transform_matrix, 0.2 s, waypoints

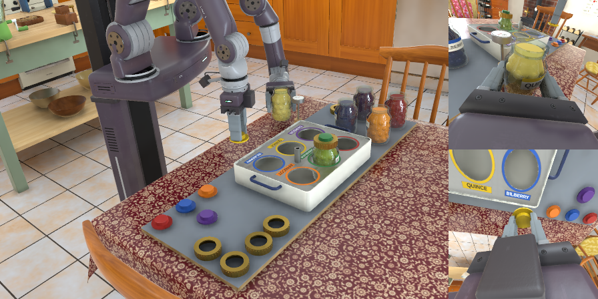R 395 -263 146, 0 -1 -100, 3 -100 0, 31. L 412 66 76, 31 -94 -17, -95 -31 0, 70. Base. Camera 796 -1199 660, -38 79 -48, 92 38 -10
right matrix: 1.000 0.031 -0.003 0.395 0.031 -1.000 -0.005 -0.263 -0.003 0.005 -1.000 0.146; gripper: 0.031
left matrix: 0.056 -0.950 0.308 0.412 -0.160 -0.313 -0.936 0.066 0.986 0.003 -0.170 0.076; gripper: 0.070
base: 0.000 0.000 0.000

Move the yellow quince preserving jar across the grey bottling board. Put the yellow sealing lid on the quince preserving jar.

right matrix: 0.960 0.280 -0.010 0.394 0.280 -0.960 -0.001 -0.210 -0.010 -0.002 -1.000 0.166; gripper: 0.019
left matrix: 0.034 -0.977 0.210 0.399 -0.159 -0.212 -0.964 0.028 0.987 -0.001 -0.162 0.077; gripper: 0.058
